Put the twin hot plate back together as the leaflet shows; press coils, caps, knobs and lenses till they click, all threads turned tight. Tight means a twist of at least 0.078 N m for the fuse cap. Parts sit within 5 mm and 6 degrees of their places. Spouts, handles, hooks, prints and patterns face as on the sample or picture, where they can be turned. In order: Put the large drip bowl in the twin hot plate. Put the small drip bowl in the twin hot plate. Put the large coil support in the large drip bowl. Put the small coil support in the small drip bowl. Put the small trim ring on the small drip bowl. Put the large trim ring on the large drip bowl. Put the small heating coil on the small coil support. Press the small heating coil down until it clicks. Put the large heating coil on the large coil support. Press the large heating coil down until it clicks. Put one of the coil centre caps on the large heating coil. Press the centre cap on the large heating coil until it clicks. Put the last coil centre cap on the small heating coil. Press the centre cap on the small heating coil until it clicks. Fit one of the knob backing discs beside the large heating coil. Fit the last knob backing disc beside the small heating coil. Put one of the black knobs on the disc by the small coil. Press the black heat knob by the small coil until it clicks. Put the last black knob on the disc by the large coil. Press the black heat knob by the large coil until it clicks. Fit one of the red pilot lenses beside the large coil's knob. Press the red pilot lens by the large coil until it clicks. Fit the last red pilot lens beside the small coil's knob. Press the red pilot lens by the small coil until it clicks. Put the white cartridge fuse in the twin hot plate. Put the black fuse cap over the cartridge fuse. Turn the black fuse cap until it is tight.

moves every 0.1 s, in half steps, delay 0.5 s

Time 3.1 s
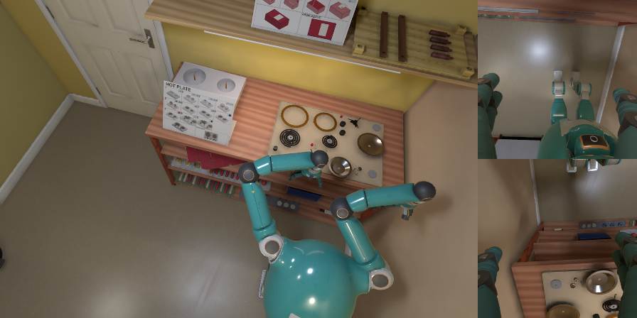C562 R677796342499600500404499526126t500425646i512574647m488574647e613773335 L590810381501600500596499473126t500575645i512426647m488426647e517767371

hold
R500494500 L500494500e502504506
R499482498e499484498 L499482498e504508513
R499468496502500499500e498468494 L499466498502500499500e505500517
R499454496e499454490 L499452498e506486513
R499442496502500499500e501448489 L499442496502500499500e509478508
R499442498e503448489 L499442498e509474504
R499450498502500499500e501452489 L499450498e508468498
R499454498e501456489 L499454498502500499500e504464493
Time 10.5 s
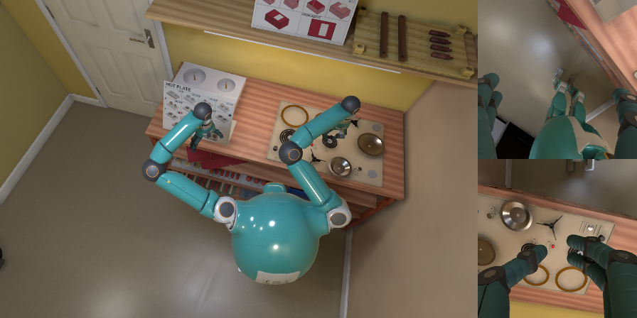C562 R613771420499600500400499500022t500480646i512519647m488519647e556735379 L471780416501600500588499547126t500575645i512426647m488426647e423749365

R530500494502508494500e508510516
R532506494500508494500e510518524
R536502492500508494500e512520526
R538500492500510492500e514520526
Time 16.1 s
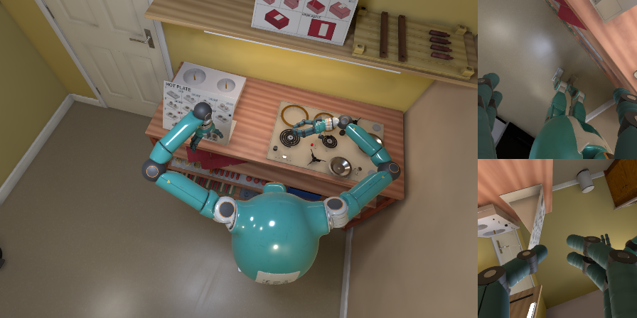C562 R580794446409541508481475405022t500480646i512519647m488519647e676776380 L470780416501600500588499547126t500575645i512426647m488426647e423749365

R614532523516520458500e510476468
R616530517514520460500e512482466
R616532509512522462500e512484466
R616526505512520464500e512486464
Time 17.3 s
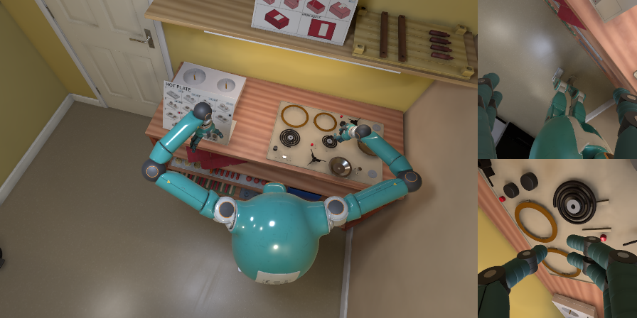C562 R649821460492584554449543425022t500480646i512519647m488519647e683760360 L471780416501600500588499547126t500575645i512426647m488426647e423749365

R560514475504506484500e504502476
R554512475502506484500
R548508478502506486500
R544510478502504488500
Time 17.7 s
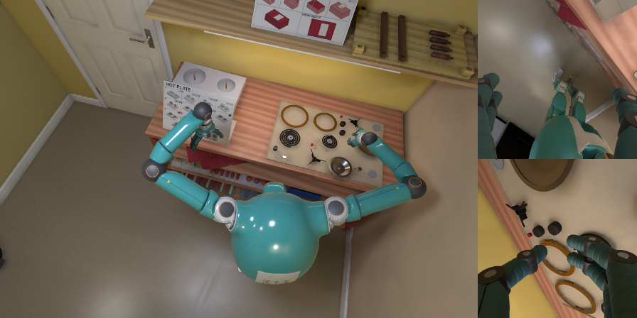C562 R670825456513581558452556433022t500480646i512519647m488519647e685759353 L471780416501600500588499547126t500575645i512426647m488426647e423749365

R536510480502504490500
R530508482500502490500
R526506484500502492500
R522506486500502494500
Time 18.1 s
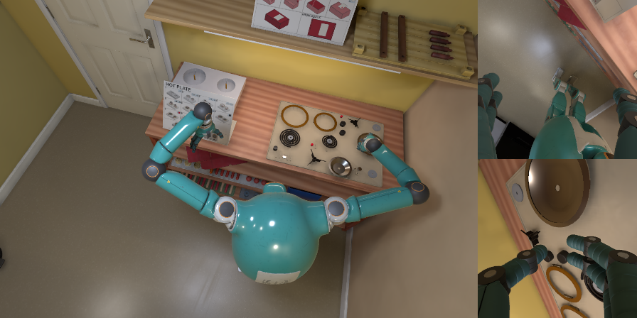C562 R684828451526577559456563437022t500480646i512519647m488519647e686759347 L471780416501600500588499547126t500575645i512426647m488426647e423749365

R516506490500502496500
R510504494
R506502496502500498500
R504500498
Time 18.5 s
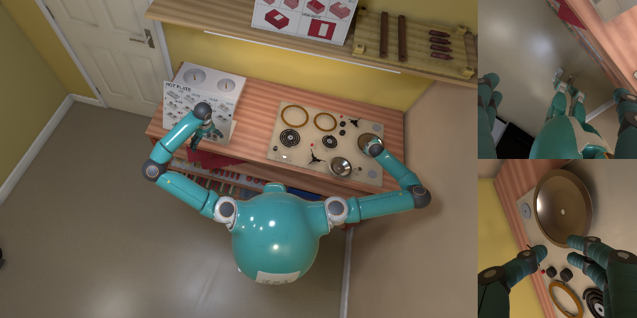C562 R693830447533574559460568438022t500480646i512519647m488519647e686760343 L471780416501600500588499547126t500575645i512426647m488426647e423749365

hold
hold
hold
R498526500
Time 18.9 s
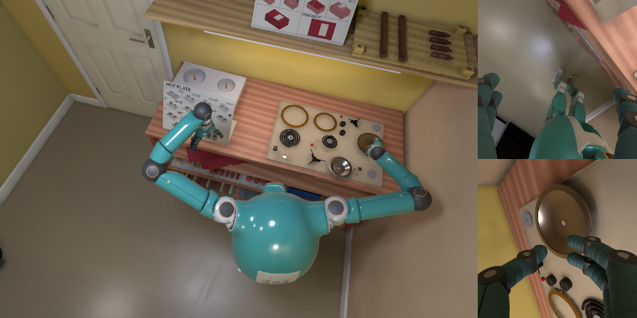C562 R696831444536573558461569439022t500480646i512519647m488519647e687760341 L471780416501600500588499547126t500575645i512426647m488426647e423749365

R496554502498500498500
R494564504
R496562504
R498558502
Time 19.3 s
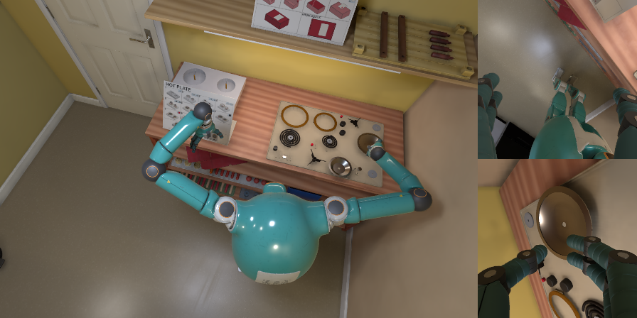C562 R697831444537572559461570439022t500480646i512519647m488519647e687760341 L471780416501600500588499547126t500575645i512426647m488426647e423749365

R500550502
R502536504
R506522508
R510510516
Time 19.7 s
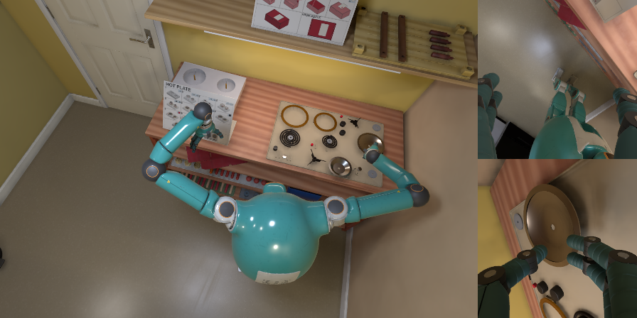C562 R696842445537572558462569439022t500480646i512519647m488519647e687762346 L471780416501600500588499547126t500575645i512426647m488426647e423749365

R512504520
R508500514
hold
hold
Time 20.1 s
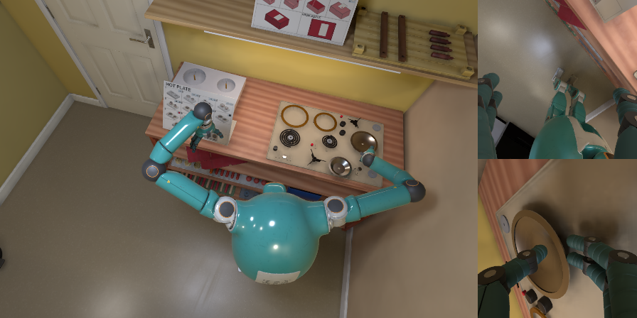C562 R696852445537572558462569439022t500480646i512519647m488519647e686764352 L471780416501600500588499547126t500575645i512426647m488426647e423749365

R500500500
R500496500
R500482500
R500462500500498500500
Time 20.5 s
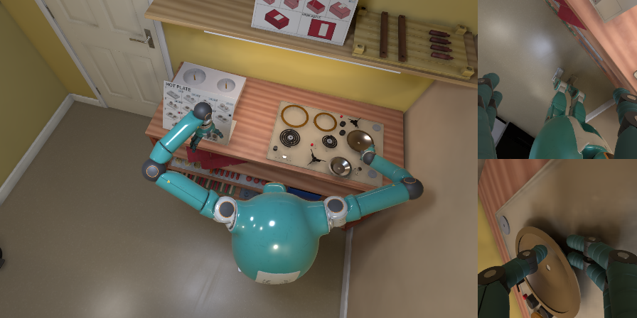C562 R698853449537572558462569439022t500480646i512519647m488519647e686765355 L471780416501600500588499547126t500575645i512426647m488426647e423749365

R500442498500490500500
R500434498500480500500
R498450496500468502500
R498470494498456502500
R500486496498456500500
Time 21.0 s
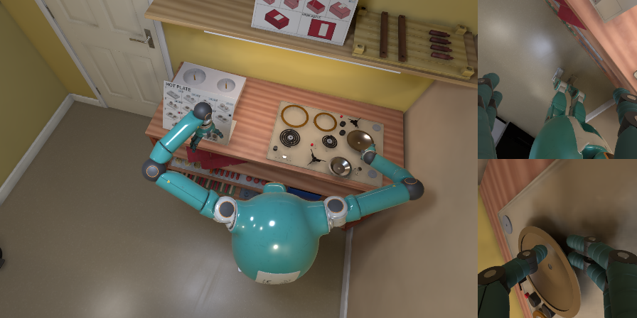C562 R698850449537572558462569439022t500480646i512519647m488519647e686765354 L471780416501600500588499547126t500575645i512426647m488426647e423749365

R502494498500462500500
R500500498500466500500
R502500498500468500500
R500500498500470500500
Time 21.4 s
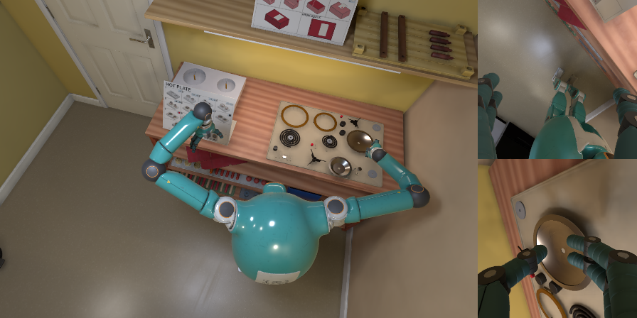C562 R698838448526572564473569433022t500480646i512519647m488519647e687762345 L470780416501600500588499547126t500575645i512426647m488426647e423749365

R500502498500472500500
R500502498500470500500
R498500498500468500500
R496504498500474502500
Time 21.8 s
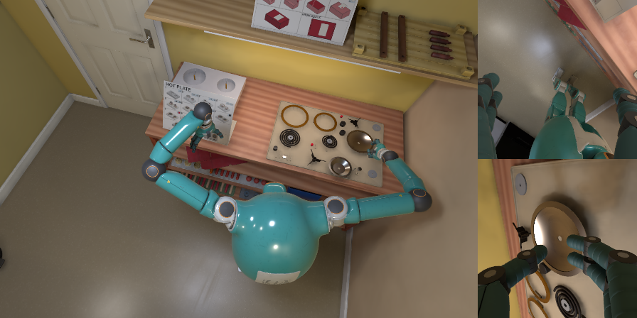C562 R697837448507572569493569428022t500480646i512519647m488519647e687761340 L470780416501600500588499547126t500575645i512426647m488426647e423749365

R496514500500484500500
R498516500
hold
hold
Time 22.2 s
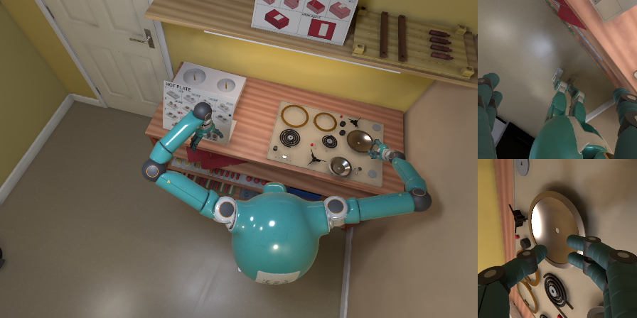C562 R698837447493572569508569428022t500480646i512519647m488519647e687761341 L471780416501600500588499547126t500575645i512426647m488426647e423749365

hold
R500520500
R502542502500498502500
R502552502
